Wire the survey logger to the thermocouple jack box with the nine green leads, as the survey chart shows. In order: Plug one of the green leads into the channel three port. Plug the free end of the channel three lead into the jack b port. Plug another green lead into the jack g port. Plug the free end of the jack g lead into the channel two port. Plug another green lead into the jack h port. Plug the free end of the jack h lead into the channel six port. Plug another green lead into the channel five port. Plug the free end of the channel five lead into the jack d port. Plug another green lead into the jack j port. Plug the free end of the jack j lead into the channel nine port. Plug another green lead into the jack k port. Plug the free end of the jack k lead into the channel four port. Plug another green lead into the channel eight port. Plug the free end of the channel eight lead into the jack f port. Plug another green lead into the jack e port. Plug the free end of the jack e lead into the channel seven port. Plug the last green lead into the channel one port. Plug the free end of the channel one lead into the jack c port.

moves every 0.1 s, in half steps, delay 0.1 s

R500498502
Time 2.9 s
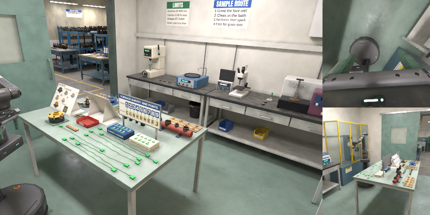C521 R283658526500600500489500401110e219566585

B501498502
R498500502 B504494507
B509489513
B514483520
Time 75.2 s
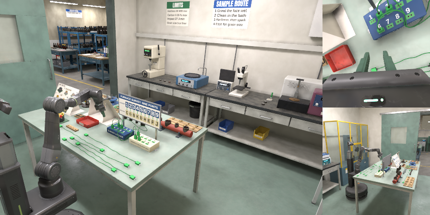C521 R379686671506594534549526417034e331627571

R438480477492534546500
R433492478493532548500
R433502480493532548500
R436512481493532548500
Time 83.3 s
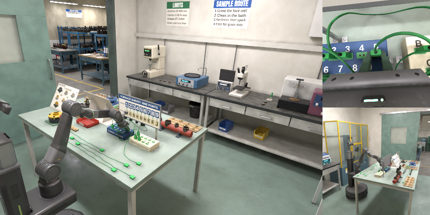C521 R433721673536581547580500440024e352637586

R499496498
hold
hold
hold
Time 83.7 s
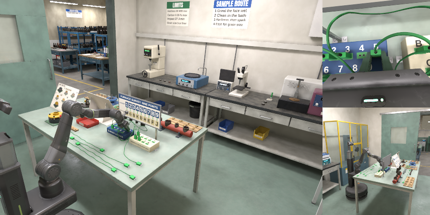C521 R433721673535582546580500440024e352637586

R499494498
hold
hold
R499498498
hold
hold
hold
R499498498500500500510
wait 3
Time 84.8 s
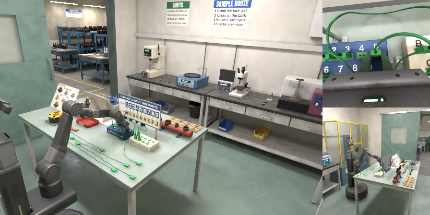C521 R433721673535582546580500440024e352637586

hold
hold
R494488492
R483460478
R475434456497500500500
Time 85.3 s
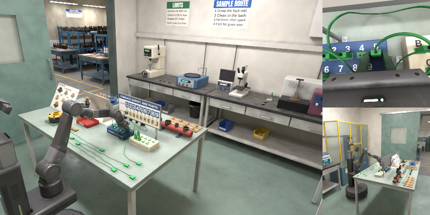C521 R433720673535582545580500440034e352637585

R477422430490494500500
R487432410480486497500
R502454403466476495500
R516480408456470495500
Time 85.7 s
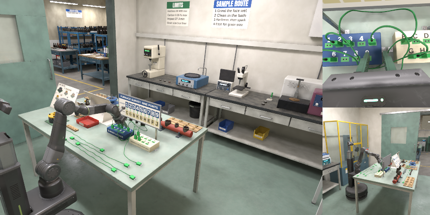C521 R428706659533585541582495444034e345630573

R523496418454468495500
R525506424454468495500
R529512426452468493500
R530514427452468493500
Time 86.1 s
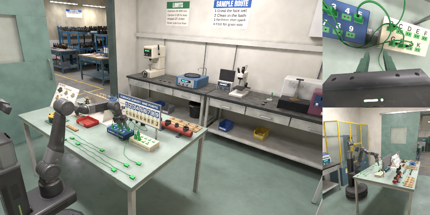C521 R432703642530593520592477469034e346630571

R532516429452468493500
R532516429452466493500
R532516429452466493500
R529516428454468495500
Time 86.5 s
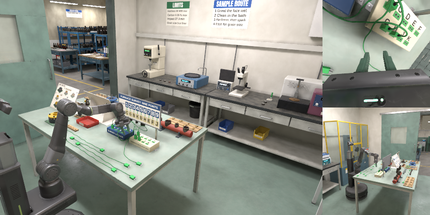C521 R439707627533594495594467502034e350631573

R530518430454468495500
R530516430454468492500
R530514430454468492500
R529514428454468492500
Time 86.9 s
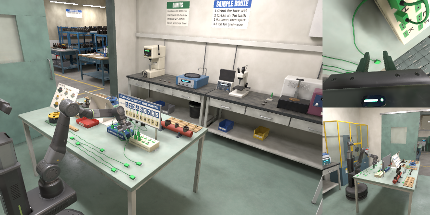C521 R446711612541587472589470535034e353633574

R530516430454468492500
R529516428455468494500
R532518426455468494500
R536524421458470494500
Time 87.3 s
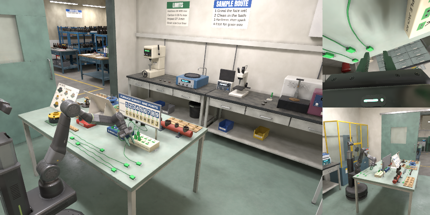C521 R453714597553573457575483564034e355633573

R538532417465476494500
R536538421476482495500
R528542444488492497500
R516538468496498498500
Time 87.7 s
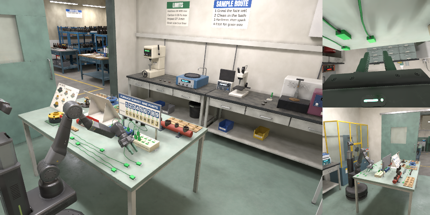C521 R461721580564558450562499579034e361634569

R506520488
R501504494
hold
hold
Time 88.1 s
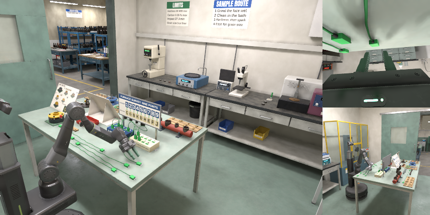C521 R463726575565557450561500579034e364636569

R509516488500484500500
R518536477500472500500
R518540474500478500500
R515532484
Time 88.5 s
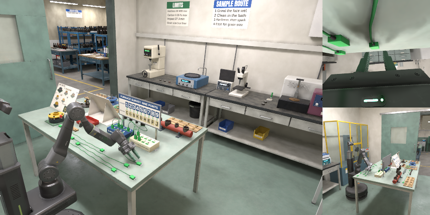C521 R465730573570557457553500585034e366635567

R508518491
hold
R499498498
hold
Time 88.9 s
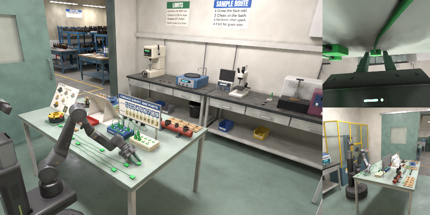C521 R468735571571557459549500587034e369637566

R499498498500500500466
hold
hold
hold
hold
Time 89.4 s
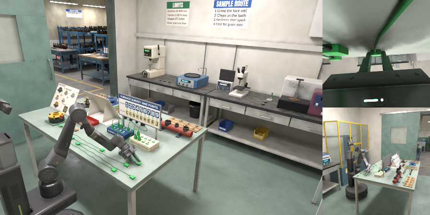C521 R468735571571557459549500587024e369637566

hold
R497492502
R490468507
R486440518503502500500
R487420540514510502500
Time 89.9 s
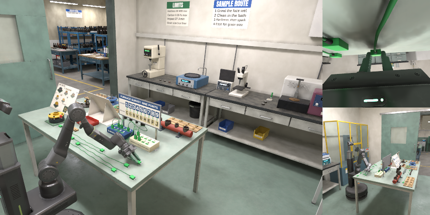C521 R467730572571557459549500587024e367636565

R492416559526520505500
R498428567533526508500
R502444566539530508500
R505454564542532509500
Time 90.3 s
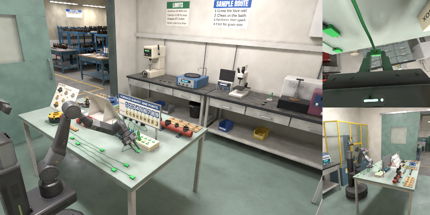C521 R466715584563568462562486577024e359632566

R504458562542532509500
R504462562542532509500
R507464562542532509500
R508464561542532509500
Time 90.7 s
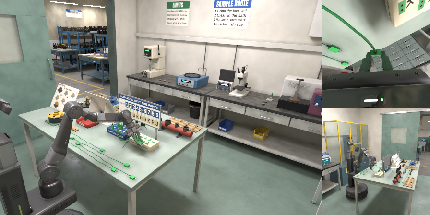C521 R467706598550582472579470553024e361634570

R508464561543532508500
R507464562543532508500
R507464562542532509500
R508464561542532509500
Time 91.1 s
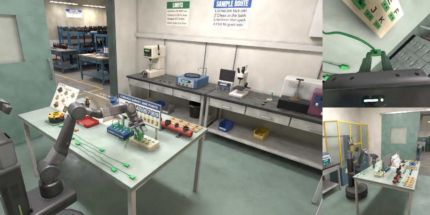C521 R469699611540591488591463521024e365637574

R508464561544532509500
R507466562544532509500
R508468564542532509500
R508472564542532509500
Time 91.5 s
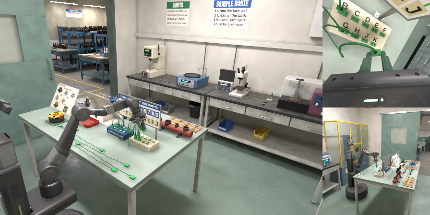C521 R471692625533594509594469488024e370641577

R509480566543532508500
R507496562543532508500
R506518558543532508500
R504556535540532507500
